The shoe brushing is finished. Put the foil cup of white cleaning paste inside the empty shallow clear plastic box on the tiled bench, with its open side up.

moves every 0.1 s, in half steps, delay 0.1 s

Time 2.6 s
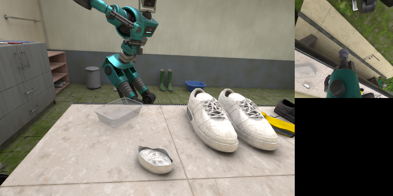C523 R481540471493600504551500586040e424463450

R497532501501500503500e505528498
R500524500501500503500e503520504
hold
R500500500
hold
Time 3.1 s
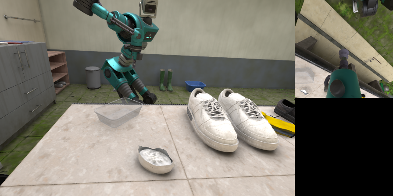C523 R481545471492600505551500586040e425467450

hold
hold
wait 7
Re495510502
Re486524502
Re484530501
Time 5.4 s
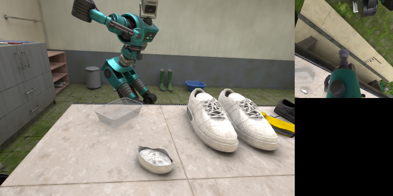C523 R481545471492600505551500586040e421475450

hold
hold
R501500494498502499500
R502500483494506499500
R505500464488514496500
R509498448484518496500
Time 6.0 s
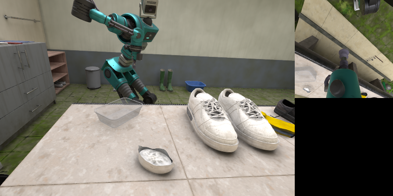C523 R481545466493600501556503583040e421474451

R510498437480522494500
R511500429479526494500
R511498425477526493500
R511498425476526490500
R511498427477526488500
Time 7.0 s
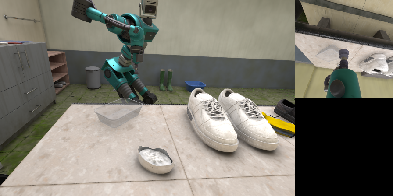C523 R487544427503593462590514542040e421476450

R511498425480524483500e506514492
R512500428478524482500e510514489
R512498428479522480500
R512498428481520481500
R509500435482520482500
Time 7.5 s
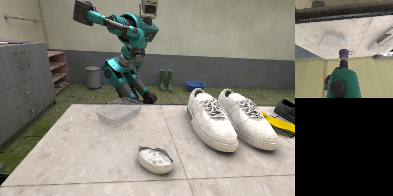C523 R491544407508583445598504520040e423480447

R509498444484516483500
R505498460488512487500
R503500477493506492500
R503500490497502496500
hold
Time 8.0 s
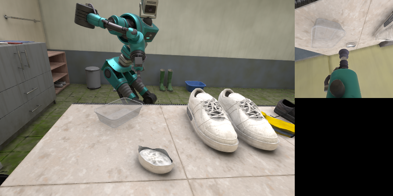C523 R492543397511577437599495510040e425483446

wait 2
R500498500
Re496504503
hold
Re496508503
R500498500e495510504
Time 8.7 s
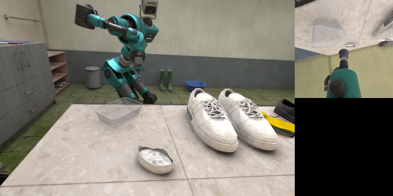C523 R492543397510577437599495510040e425484446

Re495514504
Re495514506
Re496516507
Re496518507
Re496520507
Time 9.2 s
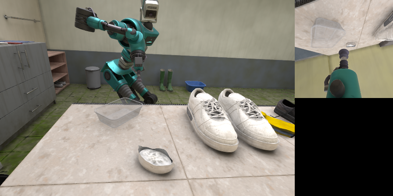C523 R492543397510577437599495510040e424488448

Re495522509
R500498500e495524509
Re495524509
Re497524510
Re497526510
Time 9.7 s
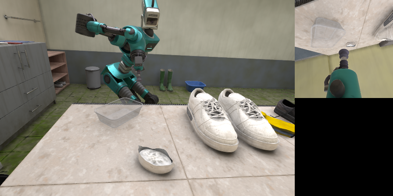C523 R492543397510577437599495510040e423494450

Re497528510
Re499528511
R500500500e499530511
Re500532509
Re502530510
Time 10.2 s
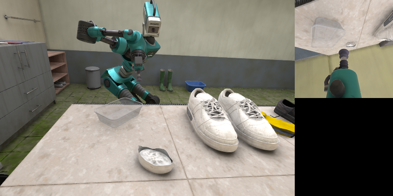C523 R492543397510577437599495510040e423503453

Re502530510
Re503532508
Re503532508
R500502500e504528506
Re504524506
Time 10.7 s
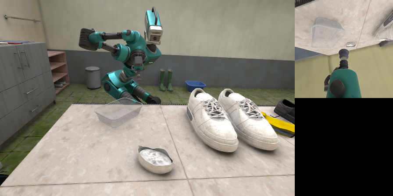C523 R492543397510577437599495510040e423511455

Re504520505
Re503516504
Re502512501
R501502498e502510501
R501504498e502508501
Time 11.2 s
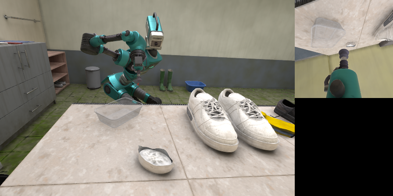C523 R492543397511577437599495510040e424515456

hold
hold
hold
hold
R503502490499502497500
R503502477498506495500
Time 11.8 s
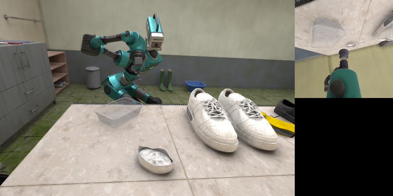C523 R492543396511576436599494510040e425516456

R507504456499512488500
R509506439497516483500
R512510428498518479500
R512512423498522474500
R512512423496524473500
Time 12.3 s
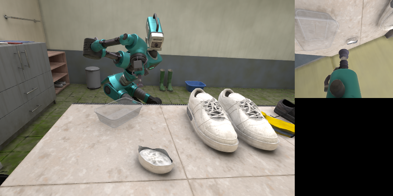C523 R495545380513574434597477494040e430521447

R511514427496524473500
R511514429496524473500e530546464
R511514429496524473500
R511514429494526472500
R511516431494526472500
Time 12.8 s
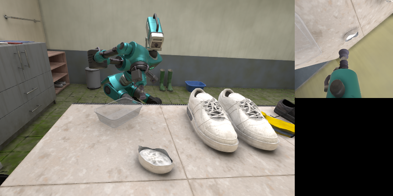C523 R498549360515568428584453474040e439534438

R511520431496524473500
R511520431496524473500
R511522429496524473500
R512524428494524472500
R513526426496524473500
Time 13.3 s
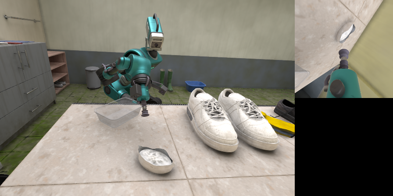C523 R500555341515562423562433458040e455550430

R511526427495524475500
R510524436495520479500
R509520446497514485500
R508514462497508492500
R506508476497504496500
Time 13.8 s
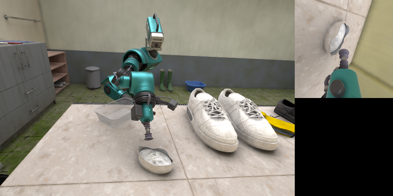C523 R503562325513558420542424451040e473550427

hold
hold
R498498499
hold
R501500498500500500460
R501504498
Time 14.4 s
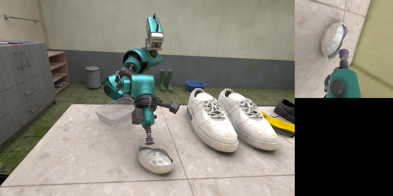C523 R504562323513557419542423452040e475549426

R500510500
R500512500e496496500
R501510498
R501510498
R504512500
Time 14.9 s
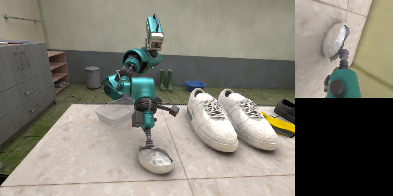C523 R504565323513557419542423452000e475548426

R503510499
R503510499
R503512499
R500512500
R500508500
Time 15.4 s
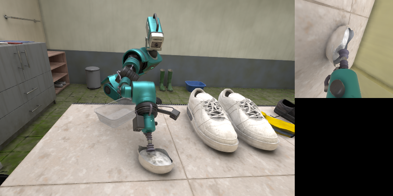C523 R504568323513557419542423452000e476550426

R498506499
R500506500
R500508500
R500508500
R500508500
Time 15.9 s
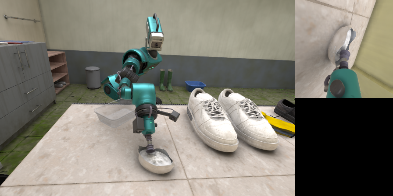C523 R504569323513557419542423452000e476550426

R499508497
R499508497
R500500500
hold
hold
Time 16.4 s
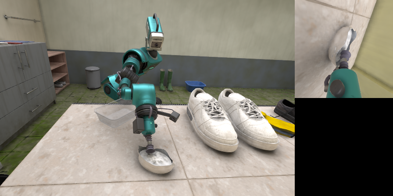C523 R504569323513557419542423452000e476550426

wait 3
R498504504504500502500
R498504508508500502500
R496504516513500502500
R496504525519500503500
R496506529523500503500
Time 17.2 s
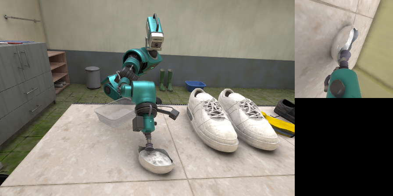C523 R504569326512565425543428445000e474550427

R495504531523500503500
R495504531522500505500
R495506531522500505500
R495506531525500504500
R493504530525500504500
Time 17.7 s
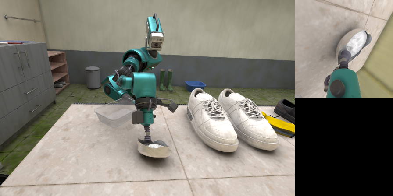C523 R502570335509580440545443431000e473548427

R495502531523500503500
R495502531522500505500
R496502529522500505500
R496504529523500503500
R495504531523500503500
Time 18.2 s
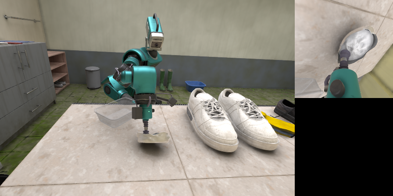C523 R501570343507591458546460421000e474545426

R495506531522500505500
R495506531524500506500
R495506531525500504500
R497506528521500504500
R494508524518500505500
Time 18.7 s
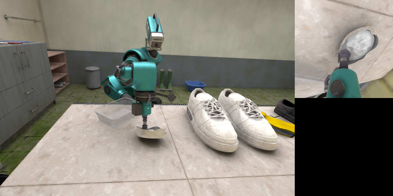C523 R500570351504597477547478415000e475543426

R496508516514500503500
R497506510510500503500
hold
R499506502
hold
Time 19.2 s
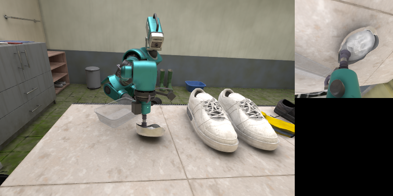C523 R500570354502599484548485413000e476541426

hold
R500498500
R499488502500502500500e501484498
R499480502501510498500e502476501
R495476504504518497500
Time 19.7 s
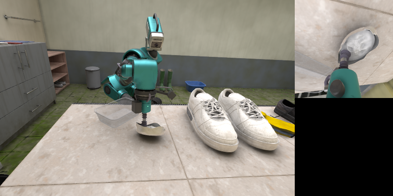C523 R499568354502599485545486412000e476539426

R494476508505526496500
R493474510505532494500
R492474512507536495500
R492476516507536495500
R489478517507536495500
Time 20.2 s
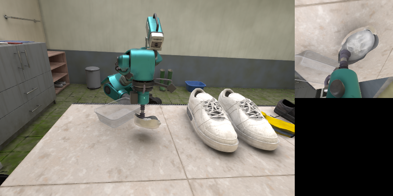C523 R497561357502599490516489402000e475535427

R487482516506538496500
R489482517506538496500
R489484517507536495500
R488484519505536494500
R487486520505536494500
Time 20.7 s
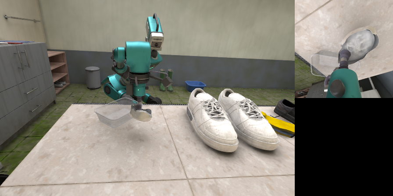C523 R494557362504600494481495402000e471537427

R487488520507536495500
R487490520507536495500e477500502
R485490520507536495500e470498502
R485492520507538495500
R487494520507538495500
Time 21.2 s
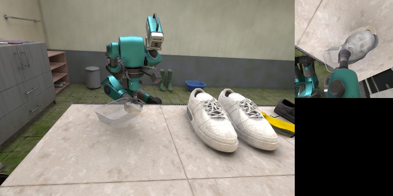C523 R490554368507600499448503415000e464538428

R486494522507536495500
R484496523505536494500e461498509
R484498523505536494500e461500511
R484500523508536493500
R485502524508538493500
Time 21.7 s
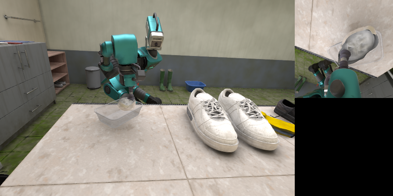C523 R486553374513599501422511438000e453538430

R485504524507536495500
R484506523506534496500
R486508518505530496500
R490508515505524496500e474508511
R492508512504516497500
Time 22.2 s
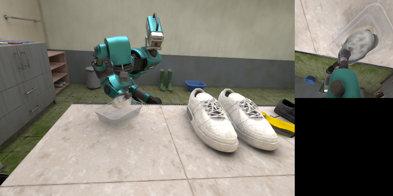C523 R483555379517599502408517464000e444540434

R495506506501508498500
R498502504
hold
R500500500500500500500
hold
R500502500
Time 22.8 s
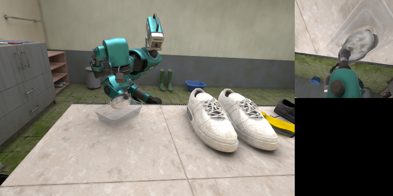C523 R482556380518598502407517468000e442540435

R498510499
R496518498
R496530498
R496538498
R498538499
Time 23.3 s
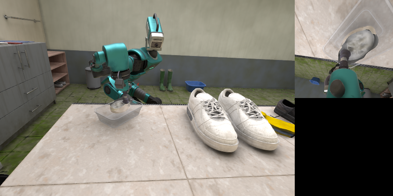C523 R481563380517598502407517468000e440540436

R500532500
R500526500
R500520500
R500512500
R500506500
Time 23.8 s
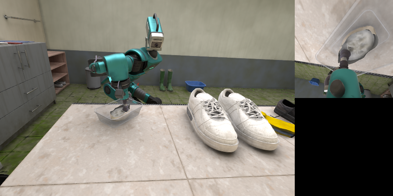C523 R481569380518598502407517468000e438540438

hold
hold
hold
R500506500
R500510500
hold
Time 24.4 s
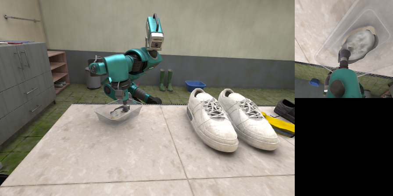C523 R481570380518598501407517468000e437540438

R501500498500500500500
hold
R500500500
hold
R500500500502500501500
hold
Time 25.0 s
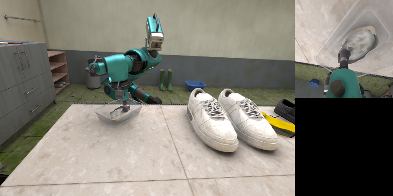C523 R481569380518598501407517468000e437540438

R500502500502500501530
hold
hold
hold
hold
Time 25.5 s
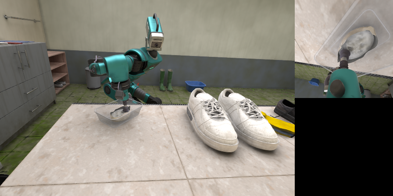C523 R481570380517599502407517468040e438540438

R498492499
R496480500
R494462504
R491444504496500500500
R490436511485502503500
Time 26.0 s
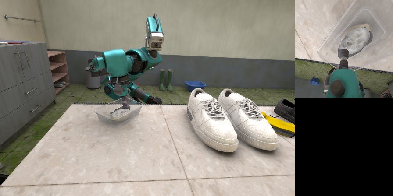C523 R480562381517598501407517468040e438539437

R491434518472506506500
R493440523465506507500
R497450528465506507500
R499458533465506507500
R501462537463506506500e468498527
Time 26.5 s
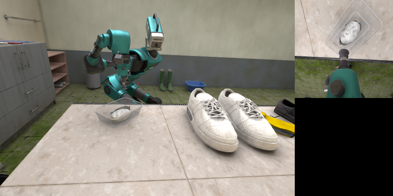C523 R478546387511595470405501470040e429536444

R504466540463506506500
R505468543465506507500
R506470546468506506500
R509474545473506504500
R507480535480504503500
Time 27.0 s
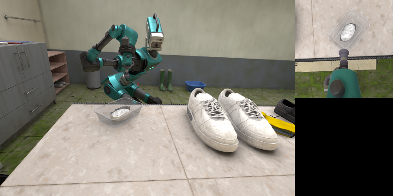C523 R480538399503580441403487478040e422536451

R506486523487502503500
R503494513
hold
R500500500
hold
